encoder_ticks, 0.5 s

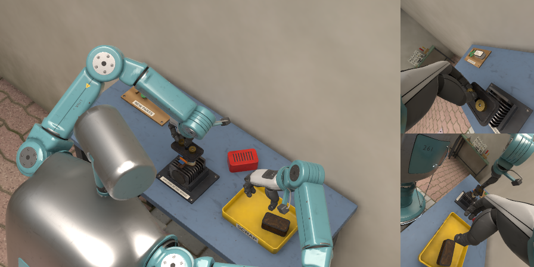R joints 118 66 -91 110 127 -74 -47, 439 -227 183, 0 0 -100, -1 100 0, 53, tips 15 13 125, 21 81 125, 4 80 126. L joints 142 2 -118 99 113 -98 156, 461 72 166, 1 0 -100, -26 -97 0, 11, tips 18 -33 124, 17 -59 126, 4 -59 125. Torso joints 209. Base. Camera -411 -739 1680, 48 41 -78, 66 -75 1
3392,2800,1007,3301,3495,1211,1512,53,15,13,125,21,81,125,4,80,126,3658,2066,709,3171,3331,937,3819,11,18,-33,124,17,-59,126,4,-59,125,209,0,0,2048

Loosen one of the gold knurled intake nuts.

3394,2802,1009,3302,3496,1209,1512,53,15,12,125,21,81,125,4,81,126,3632,2035,692,3060,3443,871,3954,16,18,-30,125,17,-61,126,3,-62,125,208,0,0,2048
